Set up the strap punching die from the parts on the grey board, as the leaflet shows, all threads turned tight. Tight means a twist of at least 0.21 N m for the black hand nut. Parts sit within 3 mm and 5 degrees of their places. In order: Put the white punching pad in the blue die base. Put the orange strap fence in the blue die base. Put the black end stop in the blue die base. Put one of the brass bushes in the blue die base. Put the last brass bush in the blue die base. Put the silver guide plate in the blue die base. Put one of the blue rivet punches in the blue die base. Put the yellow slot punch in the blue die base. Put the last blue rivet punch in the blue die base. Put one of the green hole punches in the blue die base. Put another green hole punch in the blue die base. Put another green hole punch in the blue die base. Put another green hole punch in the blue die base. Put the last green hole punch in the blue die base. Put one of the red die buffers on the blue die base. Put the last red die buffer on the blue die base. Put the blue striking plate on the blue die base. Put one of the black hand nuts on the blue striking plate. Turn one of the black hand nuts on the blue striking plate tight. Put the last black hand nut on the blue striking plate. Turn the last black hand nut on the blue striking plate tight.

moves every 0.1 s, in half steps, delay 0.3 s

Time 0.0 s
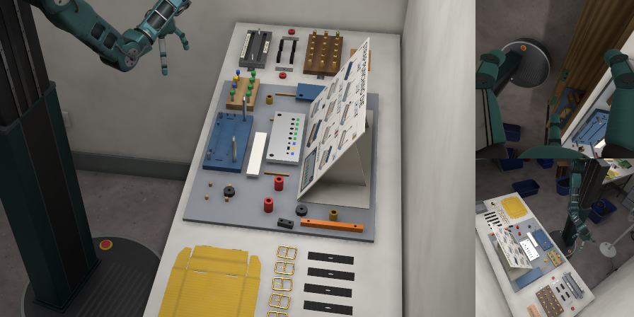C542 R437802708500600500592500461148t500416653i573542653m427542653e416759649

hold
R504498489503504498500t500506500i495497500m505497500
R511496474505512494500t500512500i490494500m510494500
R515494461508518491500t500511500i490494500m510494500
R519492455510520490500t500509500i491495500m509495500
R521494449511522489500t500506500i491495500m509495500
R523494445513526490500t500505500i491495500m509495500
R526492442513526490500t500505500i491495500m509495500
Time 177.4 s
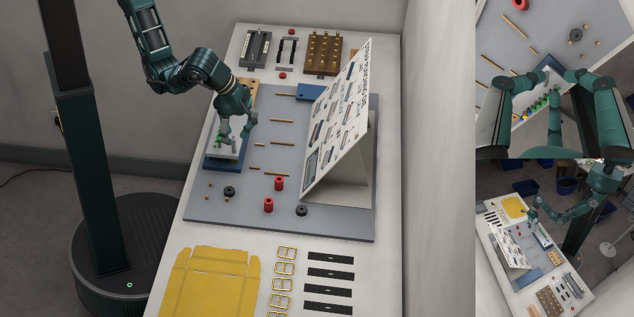C542 R493794602500600500400500492033t500476653i521512653m479512652e446776644

hold
R513510480500512500500
R528520458500524500500
R542530440500534500500
R551534428500540500500
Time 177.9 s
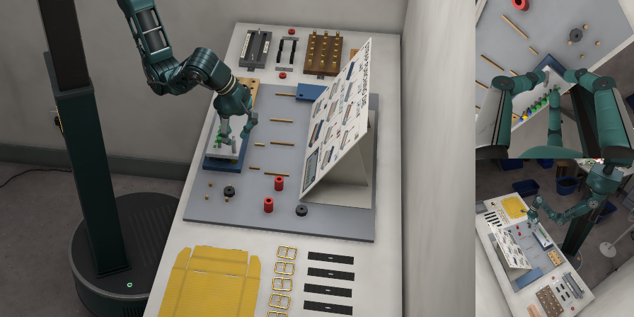C542 R493794602500600500400500492033t500476653i521512653m479512652e446776644

R553536424498542501500
R552534423497544500500
R550534427497542500500
R548532431497540500500
R539526442496532498500
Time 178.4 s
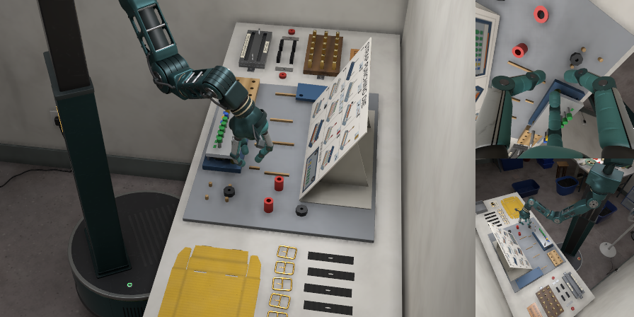C542 R504802585499600501403499523033t500476653i521512653m479512652e452770638

R528518461498522497500
R514508482499512498500
R504500495
hold
hold
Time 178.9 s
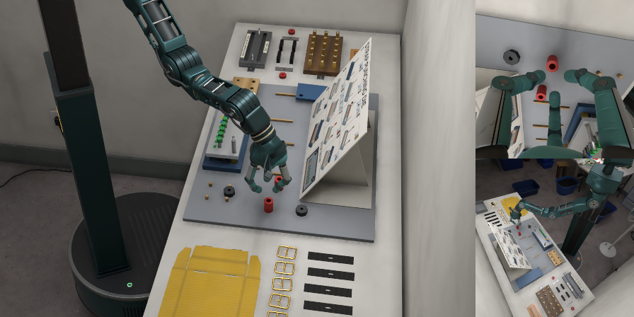C542 R516809569499600501415499553033t500475653i521512653m479512652e460758630

R500518500
R500534497499500498500
R499548498
R500554500
R501546502
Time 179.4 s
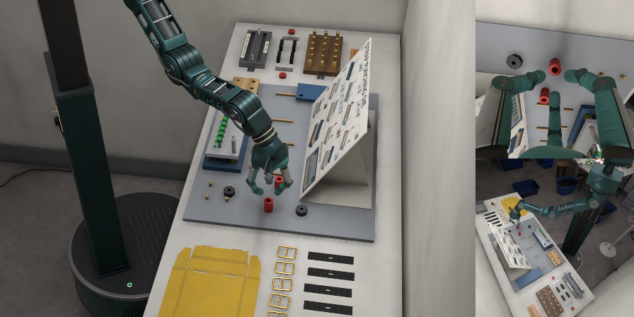C542 R516811568500600500416500554033t500475653i521512653m479512652e461757630

R500530500
R498514501
R498504501
R500500500
Rt500503500i497498500m502499500
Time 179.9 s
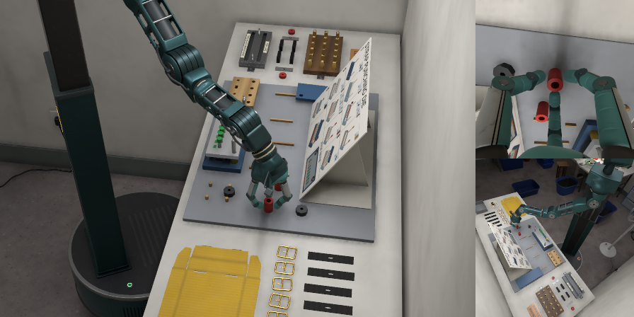C542 R516823568500600500416500554033t500475653i521512653m479512652e461757629

Rt500505500i495497500m504498500
Rt500505500
Rt500504500i496498500m504498500
Rt500503499i496498498m503498499
Rt500507497i491495495m509495496
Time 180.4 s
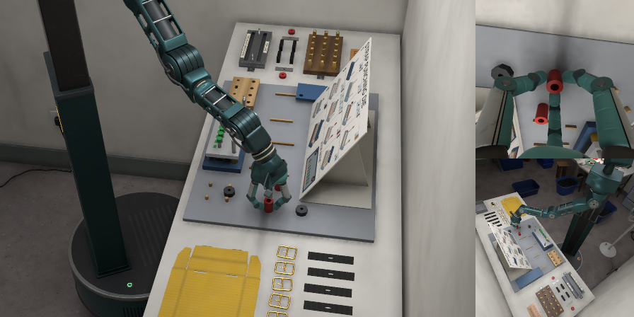C542 R516823568500600500416500554026t500479653i518511653m481511652e461757630

Rt500508497i490494495m509495496
Rt500507497i492495496
Rm508495496
hold
Rt500505498
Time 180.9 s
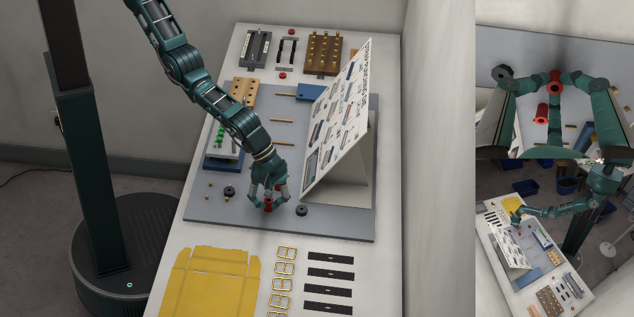C542 R516823568500600500416500554019t500483652i515509652m483510652e461757630

R498496501
R486474508498498501500
R471448518498496501500
R459430532500492500500
R450420546502490499500t500507497i491495496m509494495
R449422559501490502500
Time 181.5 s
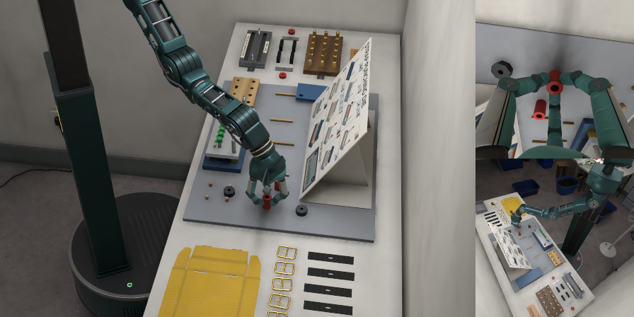C542 R514819569500600499416500554019t500483652i515509652m484510652e460759631

R452430569501488502500
R456444581501486502500
R459456592502486503500
R467468598504486502500
R473478599504486502500
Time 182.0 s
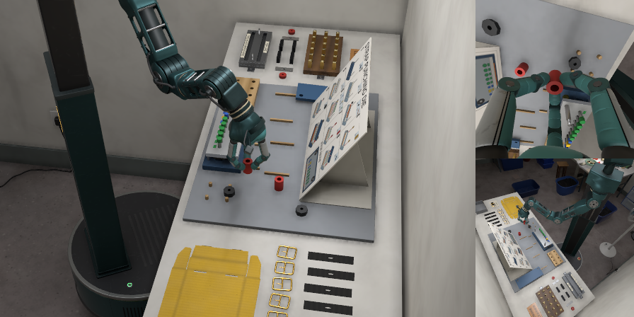C542 R501799584501600498411502545019t500483652i515509652m484509652e451771639

R482490582501488502500
R488498557501490502500
R495500529
R499500508i492496496m509495496
hold
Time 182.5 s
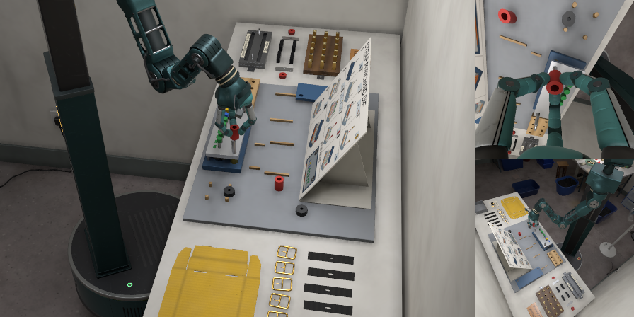C542 R494793608500600498406501534019t500483652i515509652m484509652e446780651

hold
R500508500503500498500
R500516500505500496500
R500522500
R499524498
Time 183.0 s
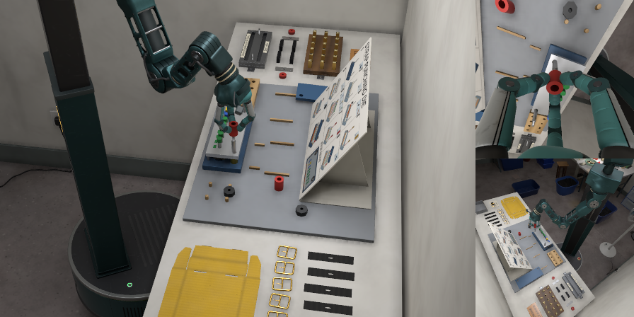C542 R493793610500600500405500533019t500483652i515509652m484509652e445781653

R500526500
R500528500
R500540503
R500548500
R500542500
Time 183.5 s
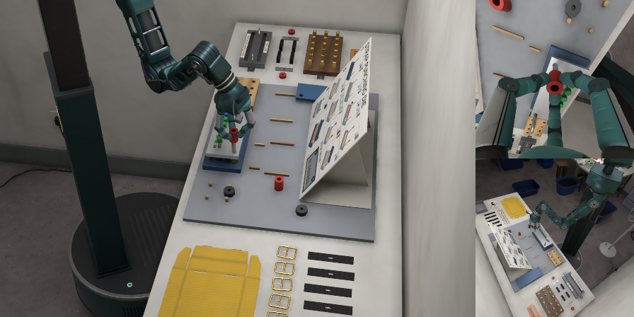C542 R493800610501600502405501533019t500483652i515509652m484509652e443783655

R500530500
R501516502
hold
hold
Rt500505498i494497498m506496497
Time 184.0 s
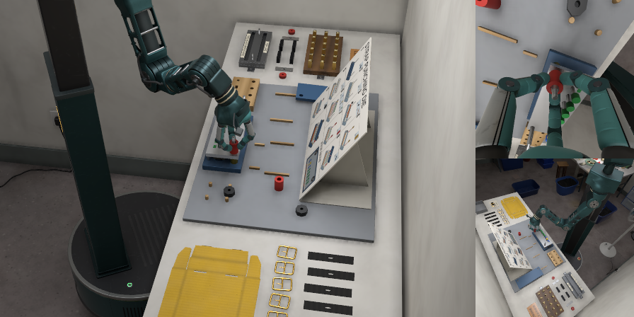C542 R493810610501600502405501533019t500483652i515509652m484509652e439785659

Rt500502499i498499499m502499499
Rt500499500i501500500m499500500
Rm499501500
Rt500498500i501501500m498501500
Rt500497500i502501500m498501500
Rt500496500i504502500m497502500
Rm498501500
Rt500497500
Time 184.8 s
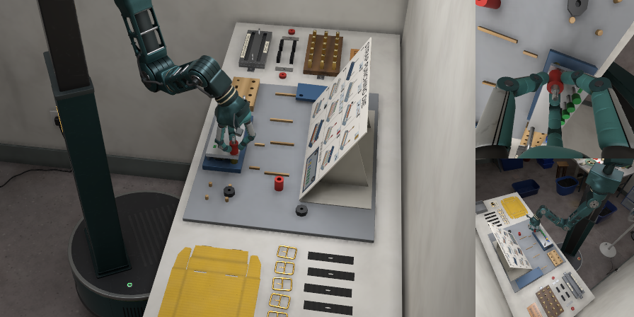C542 R493810610501600501405501533024t500481652i517510652m482511652e439785659

hold
Rm499501500
Rt500499500
Ri501500500
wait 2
R500474500
R502448499
R513440490
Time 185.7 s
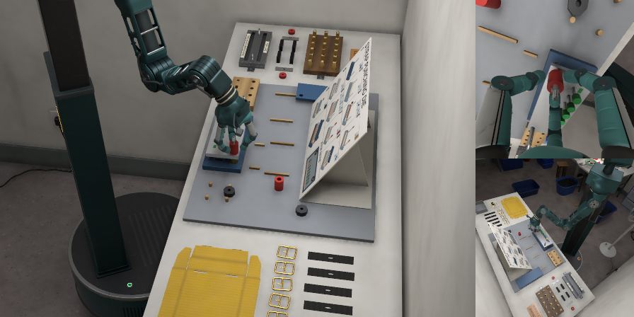C542 R493810610501600501405501533033t500475652i521512652m479512652e439785660

R525448481500498500500
R543480467498496501500
R560512457498494501500
R569530449498492501500
R575534447500492500500
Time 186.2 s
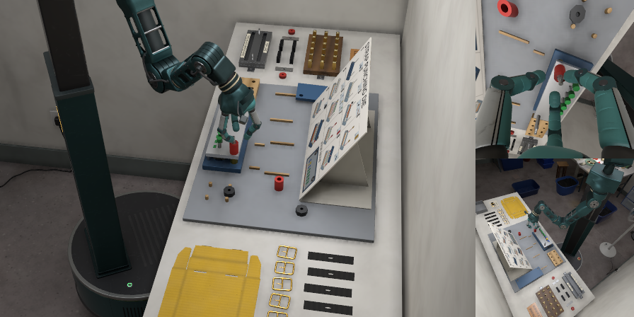C542 R497798607502600501405501532033t500475652i521512652m479512652e445781653

R575534447499492498500
R571534448497494500500
R554528459497496500500
R538518471499496498500
R520508487
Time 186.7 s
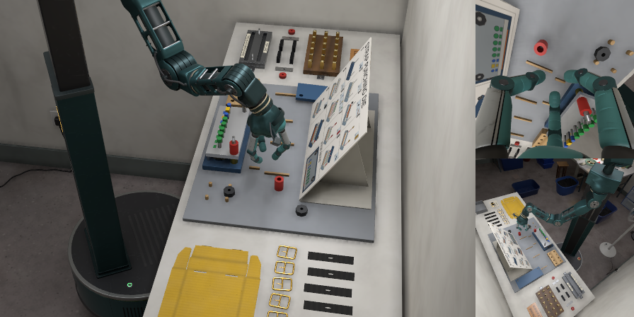C542 R516806593500600501403500525033t500475652i521512652m479512652e456772644

hold
R500500500
hold
R500504500
R500516500497500500500
